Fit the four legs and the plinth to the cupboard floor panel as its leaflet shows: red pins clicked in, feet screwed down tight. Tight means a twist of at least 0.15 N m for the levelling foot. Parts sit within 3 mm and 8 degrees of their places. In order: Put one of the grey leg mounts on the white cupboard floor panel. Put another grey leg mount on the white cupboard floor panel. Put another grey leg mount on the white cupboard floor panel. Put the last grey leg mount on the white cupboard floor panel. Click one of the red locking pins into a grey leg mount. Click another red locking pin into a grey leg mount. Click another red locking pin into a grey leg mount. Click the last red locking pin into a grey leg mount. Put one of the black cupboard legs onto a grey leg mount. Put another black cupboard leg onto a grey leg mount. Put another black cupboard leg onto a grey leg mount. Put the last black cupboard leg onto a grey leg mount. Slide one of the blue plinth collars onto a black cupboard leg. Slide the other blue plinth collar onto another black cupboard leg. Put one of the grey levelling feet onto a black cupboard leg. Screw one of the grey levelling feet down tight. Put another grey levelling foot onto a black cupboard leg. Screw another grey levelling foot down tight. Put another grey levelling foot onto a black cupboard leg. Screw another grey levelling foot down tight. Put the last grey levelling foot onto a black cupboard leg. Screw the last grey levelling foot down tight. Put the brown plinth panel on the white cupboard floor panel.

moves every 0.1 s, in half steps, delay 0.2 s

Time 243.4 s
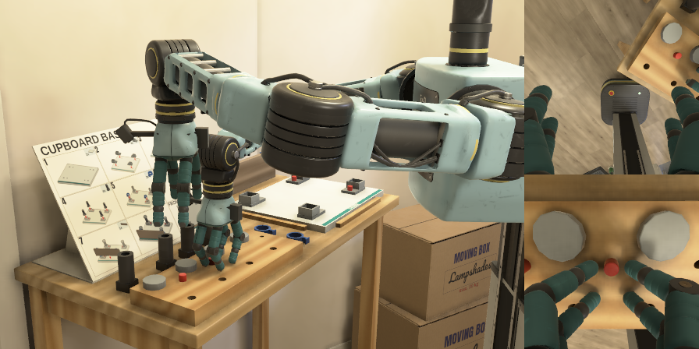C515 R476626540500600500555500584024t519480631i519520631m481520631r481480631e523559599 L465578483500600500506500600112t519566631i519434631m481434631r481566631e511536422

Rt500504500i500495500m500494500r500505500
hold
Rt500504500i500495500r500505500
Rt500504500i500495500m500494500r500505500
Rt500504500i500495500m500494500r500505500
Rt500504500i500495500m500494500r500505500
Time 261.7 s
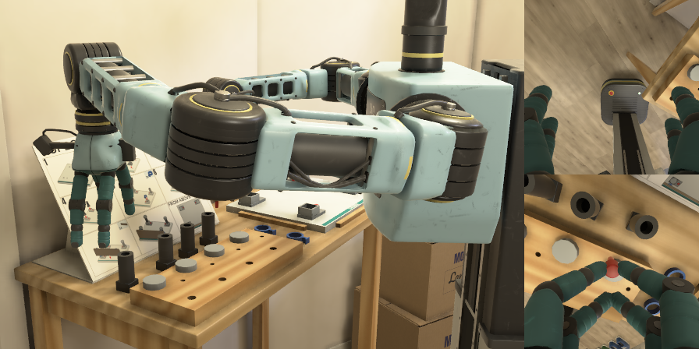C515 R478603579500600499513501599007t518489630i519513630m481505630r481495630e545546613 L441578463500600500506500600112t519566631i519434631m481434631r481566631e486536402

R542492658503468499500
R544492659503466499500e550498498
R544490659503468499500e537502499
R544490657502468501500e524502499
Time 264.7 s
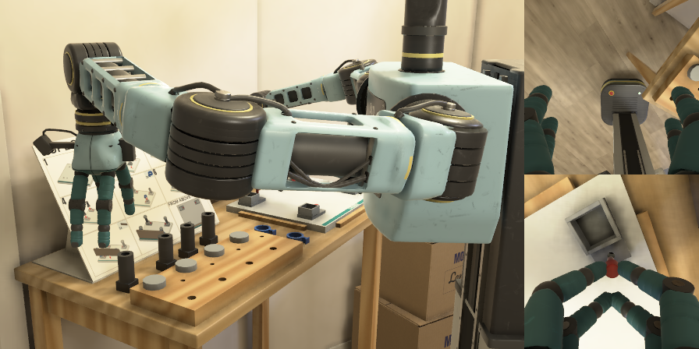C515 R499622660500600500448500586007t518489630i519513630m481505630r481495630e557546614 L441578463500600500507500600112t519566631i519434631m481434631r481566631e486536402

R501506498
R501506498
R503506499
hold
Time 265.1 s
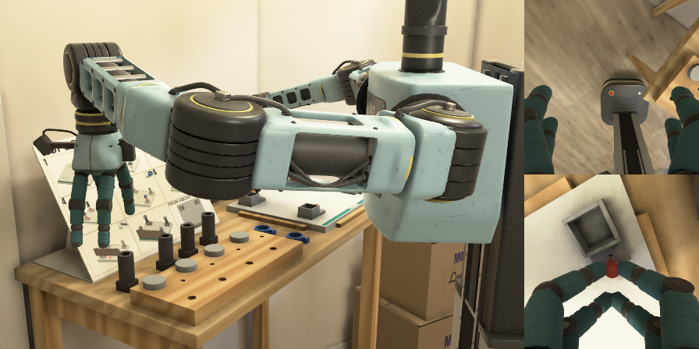C515 R499623660501600500448500586007t518489630i519513630m481505630r481495630e556547614 L441578463500600500507500600112t519566631i519434631m481434631r481566631e486536402

R503502497
hold
hold
R501498498
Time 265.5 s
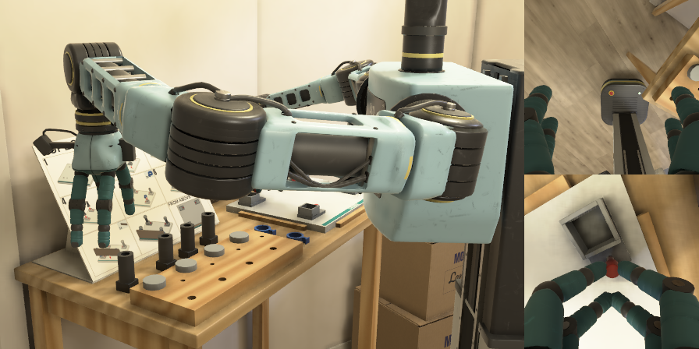C515 R499624660501600500448500586007t518489630i519513630m481505630r481495630e556547614 L441578463500600500507500600112t519566631i519434631m481434631r481566631e486536402

hold
hold
hold
R503502497
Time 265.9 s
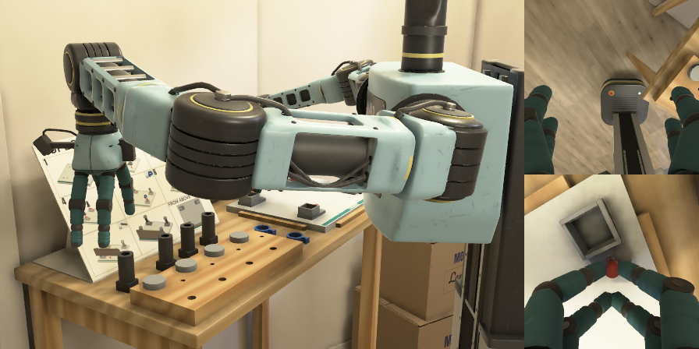C515 R499625660500600500448500586007t518489630i519513630m481505630r481495630e556547614 L441578463500600500507500600112t519566631i519434631m481434631r481566631e486536402

R503506497
R503510497
R501514496
R501516496
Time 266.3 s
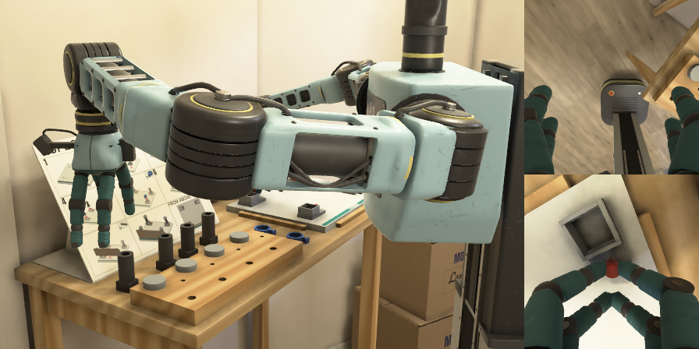C515 R499625660500600500448500586007t518489630i519513630m481505630r481495630e556547614 L441578463500600500507500600112t519566631i519434631m481434631r481566631e486536402

R501516496
R503514497
R503518497
R503520499
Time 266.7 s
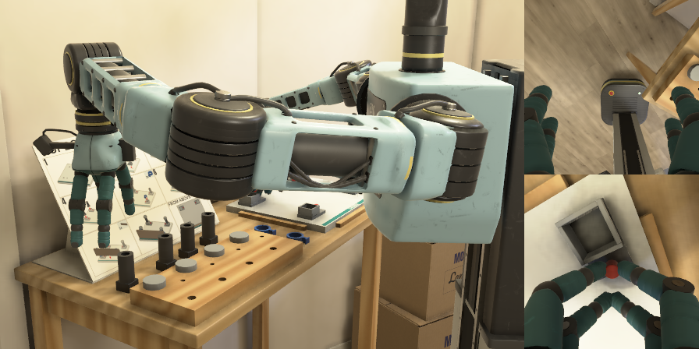C515 R499627660500600500448500586007t518489630i519512630m481505630r481495630e555547614 L441578463500600500507500600112t519566631i519434631m481434631r481566631e486536402

hold
hold
Ri500469481m500469477r500530477
R501504498t500511495i500484493m500484491r500516491
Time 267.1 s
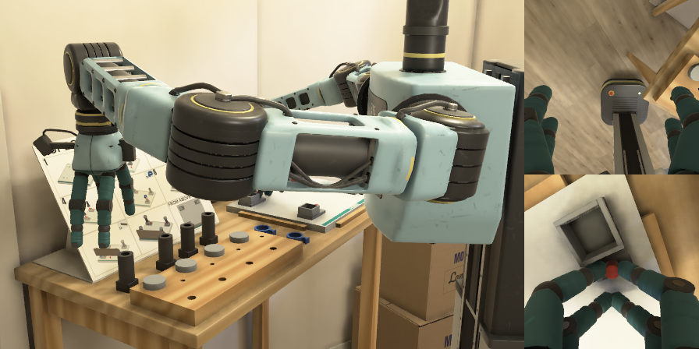C515 R499628660499600500448500586007t518489630i519512629m481505630r481495630e555548614 L441578463500600500507500600112t519566631i519434631m481434631r481566631e486536402

R501498498t500499500i500501500m500501500r500499500
Rt500497500i500502500m500502500r500498500
R501498496t500496500i500504500m500504500r500496500
R501496496t500493500i500508500m500512500r500488500
R501490496t500491501i500509501m500512500
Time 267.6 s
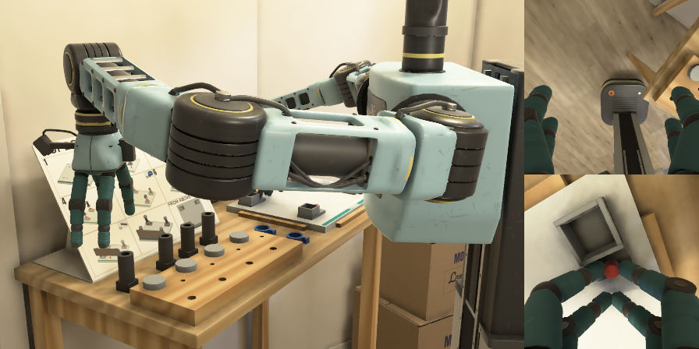C515 R499628660500600500448500586011t518487630i519514630m481507631r481493631e555548614 L441578463500600500507500600112t519566631i519434631m481434631r481566631e486536402

R501470496t501490501i500505501r500490500
R499448491500502500500t501492501i500500501
R486428469500508500500t501495501
R474424440500516500500m500501500
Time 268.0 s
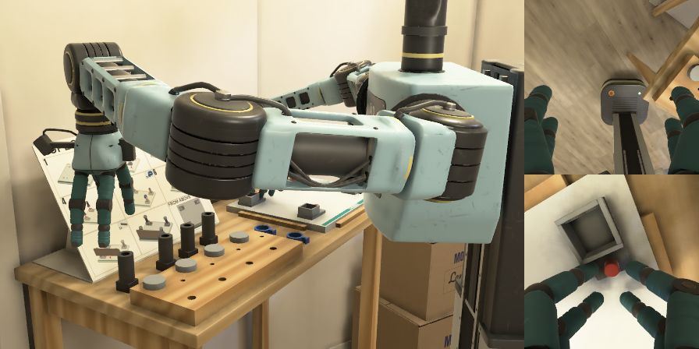C515 R499627660501600500448500586027t518478630i519522630m481518631r481483631e556547614 L441578463500600500507500600112t519566631i519434631m481434631r481566631e486536402

R456434410500522500500t500504500
R444448386500526500500t500506500
R437464370498528499500
R433476363498530499500
